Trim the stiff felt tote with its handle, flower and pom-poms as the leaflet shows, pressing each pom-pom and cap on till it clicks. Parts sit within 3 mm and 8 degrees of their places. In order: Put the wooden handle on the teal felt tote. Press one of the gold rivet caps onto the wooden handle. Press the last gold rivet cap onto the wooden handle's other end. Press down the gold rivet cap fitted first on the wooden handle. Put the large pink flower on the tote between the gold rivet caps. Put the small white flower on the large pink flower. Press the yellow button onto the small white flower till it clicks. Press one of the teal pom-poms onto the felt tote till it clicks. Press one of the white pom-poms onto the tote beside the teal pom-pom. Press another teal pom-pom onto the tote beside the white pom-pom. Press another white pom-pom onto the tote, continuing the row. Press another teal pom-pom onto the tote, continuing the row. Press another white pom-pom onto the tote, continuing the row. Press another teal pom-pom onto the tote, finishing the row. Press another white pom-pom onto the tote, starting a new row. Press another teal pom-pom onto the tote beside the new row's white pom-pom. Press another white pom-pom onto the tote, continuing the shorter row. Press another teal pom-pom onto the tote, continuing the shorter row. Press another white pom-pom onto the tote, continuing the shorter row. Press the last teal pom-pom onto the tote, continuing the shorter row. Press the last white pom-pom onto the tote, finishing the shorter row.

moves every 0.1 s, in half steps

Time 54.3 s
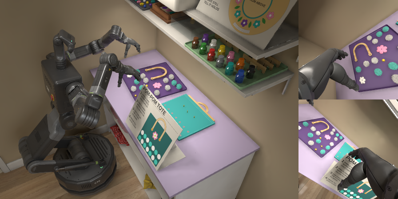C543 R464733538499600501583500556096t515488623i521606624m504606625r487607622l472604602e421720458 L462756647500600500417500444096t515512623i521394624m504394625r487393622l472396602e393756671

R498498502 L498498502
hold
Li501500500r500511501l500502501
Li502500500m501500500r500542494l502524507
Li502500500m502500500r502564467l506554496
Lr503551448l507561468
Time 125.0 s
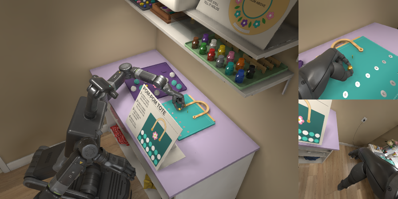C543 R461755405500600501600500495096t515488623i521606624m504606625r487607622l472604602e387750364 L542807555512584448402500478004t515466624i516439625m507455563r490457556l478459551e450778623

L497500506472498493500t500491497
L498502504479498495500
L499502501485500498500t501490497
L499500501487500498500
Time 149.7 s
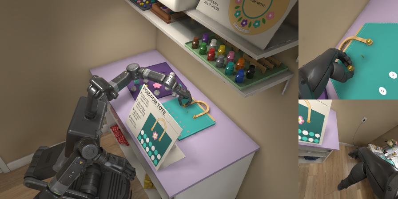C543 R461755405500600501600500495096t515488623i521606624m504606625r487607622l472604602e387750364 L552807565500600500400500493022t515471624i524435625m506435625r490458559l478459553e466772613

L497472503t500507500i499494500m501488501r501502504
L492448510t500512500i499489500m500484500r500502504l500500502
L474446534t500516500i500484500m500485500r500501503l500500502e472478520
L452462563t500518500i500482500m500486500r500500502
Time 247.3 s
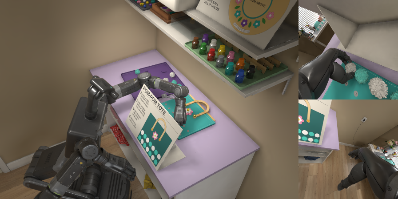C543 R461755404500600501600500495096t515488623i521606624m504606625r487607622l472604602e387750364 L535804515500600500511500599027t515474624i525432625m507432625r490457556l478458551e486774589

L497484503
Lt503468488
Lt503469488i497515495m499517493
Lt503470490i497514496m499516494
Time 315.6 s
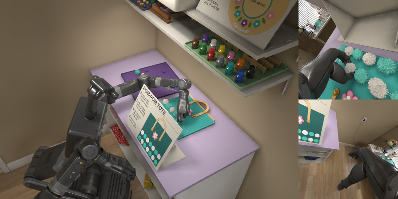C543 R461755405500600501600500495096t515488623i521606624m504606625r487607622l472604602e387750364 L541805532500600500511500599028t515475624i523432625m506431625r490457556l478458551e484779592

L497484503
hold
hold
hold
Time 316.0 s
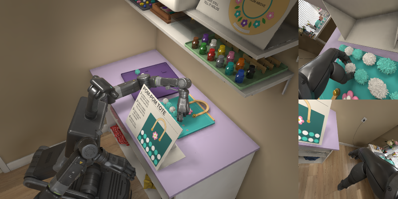C543 R461755405500600501600500495096t515488623i521606624m504606625r487607622l472604602e387750364 L541803532500600500511500599028t514475624i523432625m506431625r490457556l478458551e484778592

hold
hold
L499502499t502482495i499508498m500509497
L497508500t499500500i500501500m500501500
L499508501t500501500i500499500m500499500
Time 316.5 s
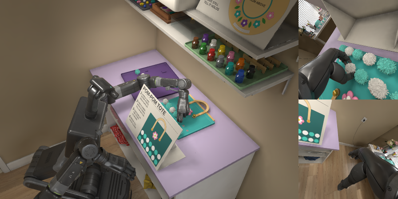C543 R461755405500600501600500495096t515488623i521606624m504606625r487607622l472604602e387750364 L541804532500600500511500599031t514477624i523432625m506431625r490457556l478458551e484779592

Lt500501500i500498500m500498500
Lt500501500i500498500m500498500
Lt500502500i500498500m500498500
L499500501t500504500i500496500m500496500
L496486504t500506500i500494500m500494500r500501502l500501501
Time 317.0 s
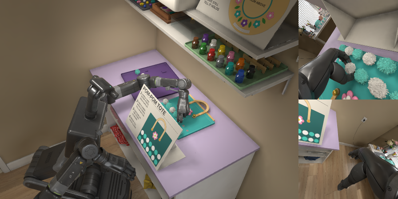C543 R461755405500600501600500495096t515488623i521606624m504606625r487607622l472604602e387750364 L541805532500600500511500599037t514479624i524428625m506427626r490457556l478458551e484779592

L491460511500498500500t501504500i500496500m500496500r500504504l501503503
L480452534500492500500m500499500r500501504l501502505
L460468569500484500500r500502504
L447488596500478500500r500500506l500500502e432502589
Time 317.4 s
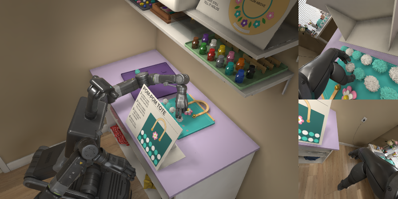C543 R461755404500600501600500495096t515488623i521606624m504606625r487607622l472604602e387750364 L537798538500600500506500600044t515483624i524424625m506424626r490459560l479461555e480777598

L441498607500476500500l500499503e419504592
L441500607499476501500r500500504l500500503e415502585
L441500605499476501500
L439498606500476500500
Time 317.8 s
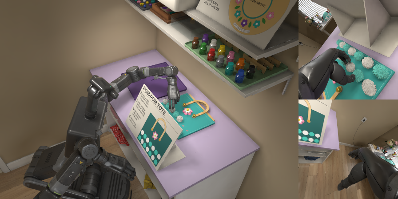C543 R461755405500600501600500495096t515488623i521606624m504606625r487607622l472604602e387750364 L526798559500600500489500599044t515483624i524424625m506424626r490460566l478461558e463778615

L439496606500478500500l500500501
L439498606501478501500
L440498603501476501500
L441498602500476500500
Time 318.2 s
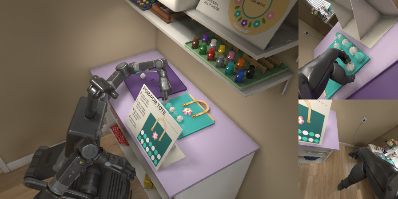C543 R461755405500600501600500495096t515488623i521606624m504606625r487607622l472604602e387750364 L514798580500600500474500596044t515483624i524424625m506424626r490460566l478461559e444778626

L442498603500476500500
L441498605500476500500
L440498603501476501500
L440498603501476501500
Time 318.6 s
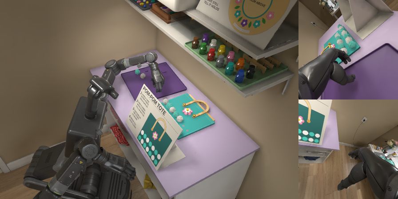C543 R461755405500600501600500495096t515488623i521606624m504606625r487607622l472604602e387750364 L503798600500600500458500591044t515483624i524424625m506424626r490460566l478461559e424775631

L441498605501476501500
L442498603500476500500
L441498605500476500500e431494498
L441498602500478500500
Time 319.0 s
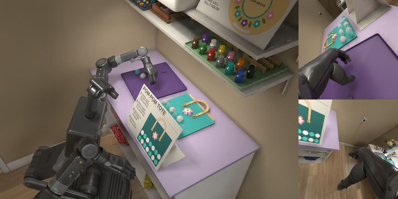C543 R461755405500600501600500495096t515488623i521606624m504606625r487607622l472604602e387750364 L492798621500600500444500583044t515483624i524424625m506424626r490460566l478461559e409773632

L441496602500478500500
L441498602501476501500
L441498605501476501500
L442498603501476501500
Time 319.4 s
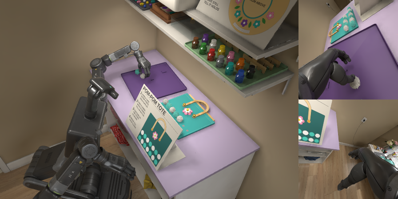C543 R461755405500600500600500495096t515488623i521606624m504606625r487607622l472604602e387750364 L480798641500600500431500573044t515483624i524424625m506424626r490460566l478461559e400772631

L444498602501476501500
L447498594501478501500
L455498578501482501500
L469498552500488500500
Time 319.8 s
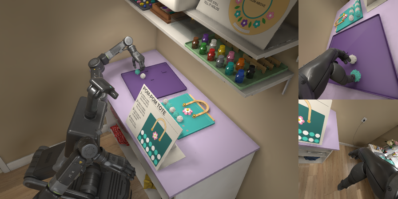C543 R461755405500600500600500495096t515488623i521606624m504606625r487607622l472604602e387750364 L469798660500600499421500562044t515483624i524424625m506424626r490460566l478461559e398771630

L486498523
L497498506503498500500
hold
hold
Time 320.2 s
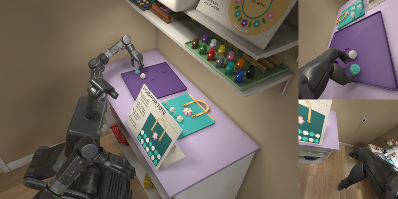C543 R461755405500600500600500495096t515488623i521606624m504606625r487607622l472604602e387750364 L468798664500600500420500559044t515483624i524424625m506424626r490460566l478461559e398771630

L500496497500500500500
hold
L500506497
L502526496
L502540496t500498500i500501500m500501500
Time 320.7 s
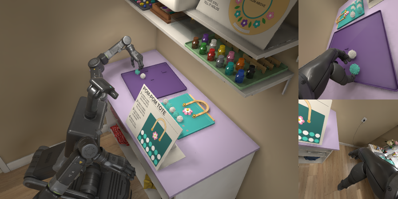C543 R461755405500600500600500495096t515488623i521606624m504606625r487607622l472604602e387750364 L468800663500600500420500559044t515483624i524424625m506424626r490460566l478461559e397771630

L500542497t500492500i500504500m500504499r500500499l501500499
L499532499t500498500i500501500m500502500r499500500l501500500
Lm501500500r500500501
Lr500500501
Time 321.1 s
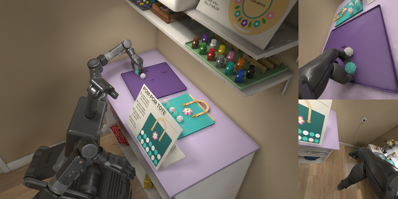C543 R461755405500600500600500495096t515488623i521606624m504606625r487607622l472604602e387750364 L468807663500600500420500559039t515480624i524426625m506426625r490460566l479461559e395771630

L501498499m500499500
Lt500495500i500506500m500505500
Lt500490500i500510500m500510500
Lt501492499i500504499m500504499r500500499
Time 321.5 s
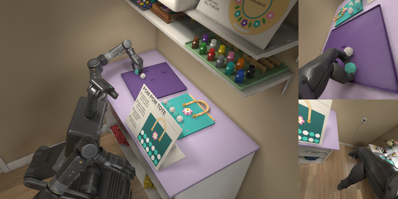C543 R461755405500600500600500495096t515488623i521606624m504606625r487607622l472604602e387750364 L468807663500600500420500559031t515477625i524431626m507430626r490460566l479461559e395771630

Lt502480495i499508498m499508497r500500497l500500498
Lt503468489i498514496m499513494
Lt503467488i498516496m499516494r500500497l501500497
Li498519494m500518493r500500497
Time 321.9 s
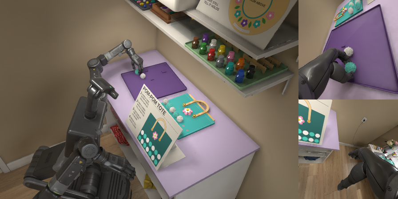C543 R461755405500600500600500495096t515488623i521606624m504606625r487607622l472604602e387750364 L468807663500600500420500559028t515473624i524430625m506430625r490460563l479461557e395771630

Lt503468487r500500497l501499498
Lr500500497l500500498
Lt503467487i497518495r500500497l500500498
hold
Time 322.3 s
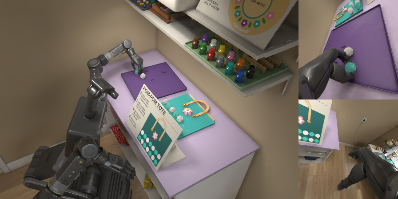C543 R461755405500600500600500495096t515488623i521606624m504606625r487607622l472604602e387750364 L468807663500600500420500559028t515474624i524431625m506431625r490460560l479460554e395771630

Lr500499497l500499498
hold
hold
L502498496t503469488i497517495m499516494r500499499l500499499
hold
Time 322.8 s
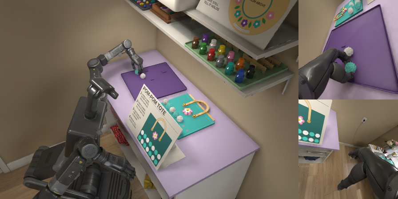C543 R461755405500600500600500495096t515488623i521606624m504606625r487607622l472604602e387750364 L468807663500600500420500559028t515474624i524431625m506431625r490459557l479459552e395771630

hold
L501498499r499499499l500499499
hold
L501494499
L500470497
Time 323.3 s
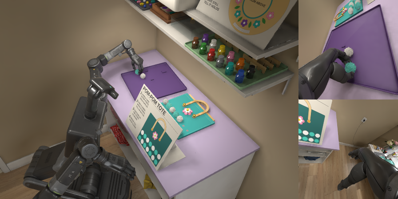C543 R461755405500600500600500495096t515488623i521606624m504606625r487607622l472604602e387750364 L468807663500600500420500559028t515474624i523431625m506431625r490458556l478458551e395771630

L502444496
L511430476500504500500
L524434454500510500500
L539456427500516500500e518506505
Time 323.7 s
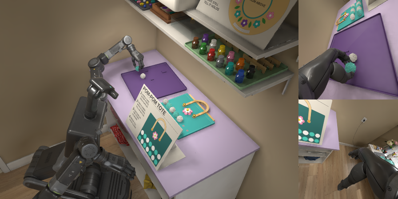C543 R461755405500600500600500495096t515488623i521606624m504606625r487607622l472604602e387750364 L470796659500600500421500562028t515474624i523431625m505431625r490458556l478458551e398770630

L550478409500520500500
L556494398500522500500
L558498397499522501500
L559498395500522500500
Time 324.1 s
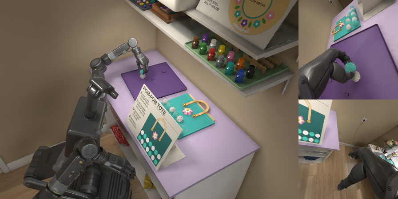C543 R461755405500600500600500495096t515488623i521606624m504606625r487607622l472604602e387750364 L480793641500600500431500572028t515474624i523431625m505431625r490458556l478458551e401772631

L558498397500522500500
L556498395499522499500
L555498397499522499500t502469488r500499500
L555498397499520499500
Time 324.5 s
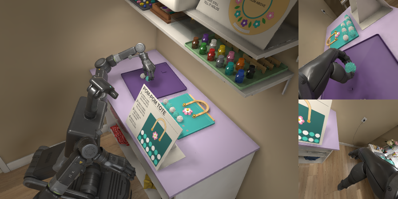C543 R461755405500600500600500495096t515488623i521606624m504606625r487607622l472604602e387750364 L492793621500600500442500581028t515474624i523431625m505431625r490458556l478458551e410773632

L556498398500520500500
L558498397499522501500
L556498398500522500500
L555498397499522499500
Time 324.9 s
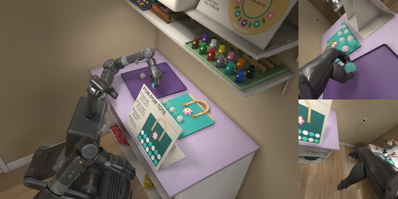C543 R461755405500600500600500495096t515488623i521606624m504606625r487607622l472604602e387750364 L503793601499600500455499589028t515474624i523431625m505431625r490457556l478458551e425775631

L555496397499522499500
L555498397499522499500e595508474
L556498398500522500500e592504468
L555498399500520500500
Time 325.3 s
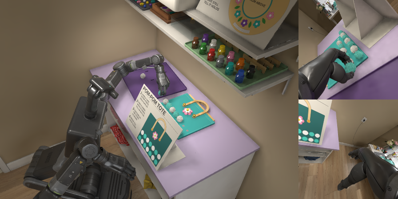C543 R461755405500600500600500495096t515488623i521606624m504606625r487607622l472604602e387750364 L514793581500600500468500595028t515474624i523431625m505431625r490457556l478458551e444777626

L553498398500520500500
L555498397499522499500
L555498399499522499500
L555498399499522499500
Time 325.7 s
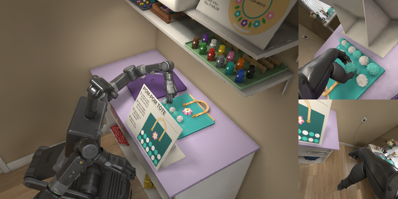C543 R461755405500600500600500495096t515488623i521606624m504606625r487607622l472604602e387750364 L525793561499600500483500598028t515474624i523431625m505431625r490457556l478458551e463778616

L553498398501522499500e586488425
L553496398500522497500
L553496398500520497500
L555498399499520499500
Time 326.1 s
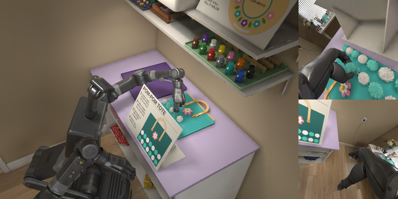C543 R461755405500600500600500495096t515488623i521606624m504606625r487607622l472604602e387750364 L536793541500600500497500600028t515474624i523431625m505431625r490457556l478458551e479776600

L553498401500520500500
L545498416500518500500
L535498434499514499500
L517498463500508497500
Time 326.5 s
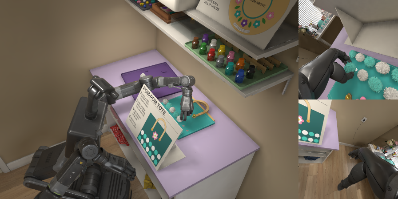C543 R461755404500600501600500495096t515488623i521606624m504606625r487607622l472604602e387750364 L546793523499600500510500600028t515474624i523431625m505431625r490457556l478458551e489774581

L506498486500504497500
hold
hold
hold
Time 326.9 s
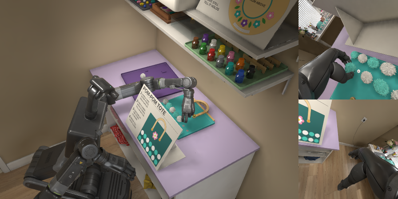C543 R461755405500600501600500495096t515488623i521606624m504606625r487607622l472604602e387750364 L547793521500600500511500599028t515474624i523431625m505431625r490457556l478458551e490773579

hold
L497498503
L497498506
hold
hold
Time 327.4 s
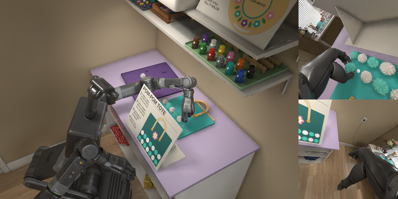C543 R461755405500600501600500495096t515488623i521606624m504606625r487607622l472604602e387750364 L547793522500600500511500599028t515474624i523431625m505431625r490457556l478458551e490773579

hold
L497520503
L496542504e495520512
L497552506t501470489m501515495e494524514
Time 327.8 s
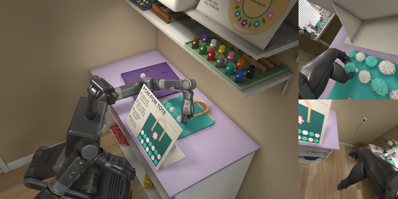C543 R461755405500600501600500495096t515488623i521606624m504606625r487607622l472604602e387750364 L546799522500600500511500599028t515474624i523431625m506431625r490457556l478458551e490775580

L497544506
L497536503
L499528501
L499524501t504471489m499516494
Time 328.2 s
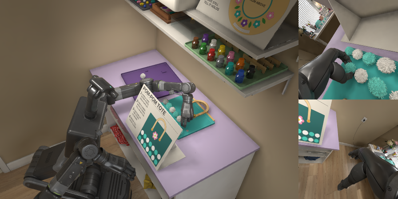C543 R461755405500600501600500495096t515488623i521606624m504606625r487607622l472604602e387750364 L546804522501600500511500599028t512474624i524431625m507430625r490457556l478458551e489779582

L499528501i498516495
L500528503t505471490m499515495
Lt506468488m499516494
Lt506466487m499516494
Li497516495m499517494
hold
L500518503
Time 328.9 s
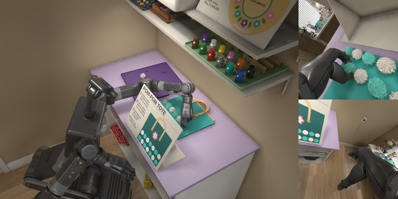C543 R461755404500600501600500495096t515488623i521606624m504606625r487607622l472604602e387750364 L546805522501600499511501599028t512474624i524432625m506431625r490457556l478458551e489780582

L500506503
L500494503
L500486503
L498482504
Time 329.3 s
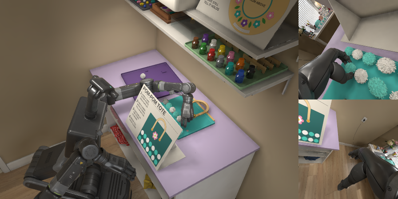C543 R462755404500600501600500495096t515488623i521606624m504606625r487607622l472604602e387750364 L546804522500600500512500599028t513474624i524432625m506431625r490457556l478458551e489779582

hold
hold
Lt505468488i498515495m500516493
hold
Lt505469489i498515496m499515494
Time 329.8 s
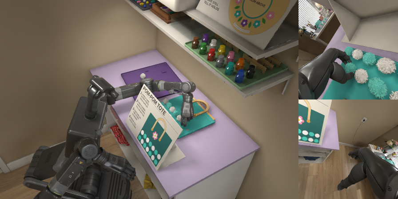C543 R461755405500600501600500495096t515488623i521606624m504606625r487607622l472604602e387750364 L546803522500600500511500599028t513474624i524432625m507431625r490457556l478458551e489779582

L499496501t503476493i498511497m499512496
L499502501t501492498i499504499m500504499
L499508501t500501500i500499500m501500500
Lt500501500i500499500m501499500
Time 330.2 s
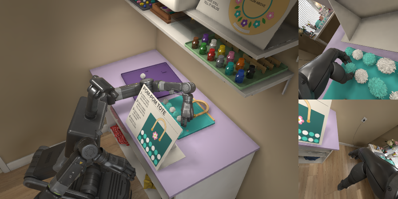C543 R461755405500600501600500495096t515488623i521606624m504606625r487607622l472604602e387750364 L546804522500600500511500599030t513476624i524431625m506430626r490457556l478458551e489779582

Lt500502500i500498500m500498500
Lt500502500i500498500m500498500
L499502501t501506500i500495500m500495500r500501501l500501501
Lt501504500i500495500m500496499r500500503l501502504
Lt502503500i500497500m500498499r500501504l500501503
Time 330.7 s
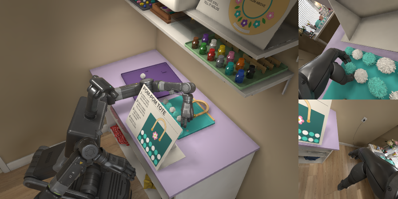C543 R461755405500600501600500495096t515488623i521606624m504606625r487607622l472604602e387750364 L546804522500600500511500599041t513481624i524425625m506425625r490458558l478459553e489779582

Lt501500500i500501500m500501500r500503504l501502505
Lt501500500r500503504l500500503e498482507
Lr500502504l500500503e497466511
Lr500500502l500500502e495458512
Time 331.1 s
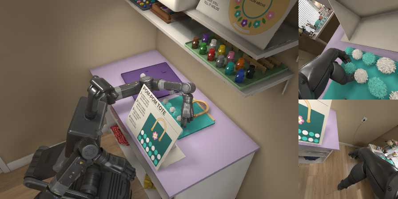C543 R461755405500600501600500495096t515488623i521606624m504606625r487607622l472604602e387750364 L546805522500600500511500599039t514481624i524427625m506426625r490461563l478460557e489776583

Lr500500502e494460508
Le494460505
Lr500500502l501500501e494460503
Lr500499501e496460501
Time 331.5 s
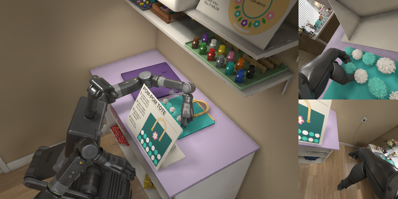C543 R461755405500600501600500495096t515488623i521606624m504606625r487607622l472604602e387750364 L546804522500600500511500599039t515481624i524427625m506426625r490461565l478460559e487768585

Lr500499501e496460498
Ll500501501e496468498
hold
hold
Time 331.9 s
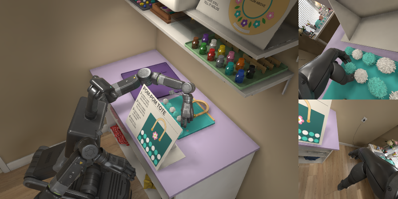C543 R461755405500600501600500495096t515488623i521606624m504606625r487607622l472604602e387750364 L546805522500600500511500599039t515481624i524427625m506426625r490460566l478461560e486762585

hold
L494472511500498500500t500502500i500497500m500498500
L485452525500496500500
L469454558500492500500
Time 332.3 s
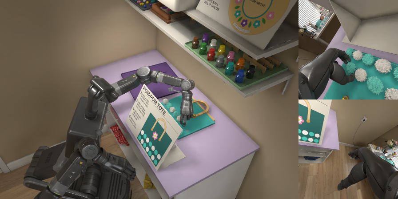C543 R461755404500600501600500495096t515488623i521606624m504606625r487607622l472604602e387750364 L545799525500600500510500600043t514482624i524424625m506424625r490460566l478461560e485760586

L452480590500486500500e443488586
L443496610499482501500
L440498613499482501500
L439500612500484500500
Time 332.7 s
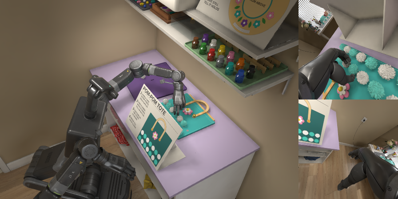C543 R461755405500600501600500495096t515488623i521606624m504606625r487607622l472604602e387750364 L535798543500600500500500600044t514482624i524424625m506424625r490460566l478461560e472760605

L441498607500484500500
L441498610500482500500e414516572
L441496610501482501500e415512561
L441498610501484501500
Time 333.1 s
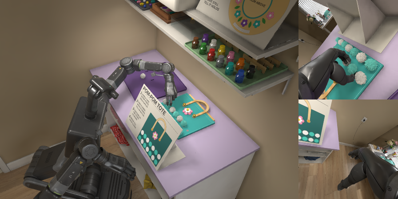C543 R461755405500600501600500495096t515488623i521606624m504606625r487607622l472604602e387750364 L522798567500600500486500599044t514482624i524424625m506424625r490460566l478461560e455763619

L441498610501484501500
L442500609500484500500
L442498609499482501500
L442496609500482500500
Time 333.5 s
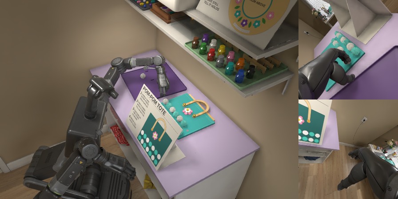C543 R461755405500600501600500495096t515488623i521606624m504606625r487607622l472604602e387750364 L511798589500600499475501597044t514482624i524424625m506424625r490460566l478461560e438769628

L439498609501482501500
L439498609501484501500
L441498610501484501500
L442496609500484500500
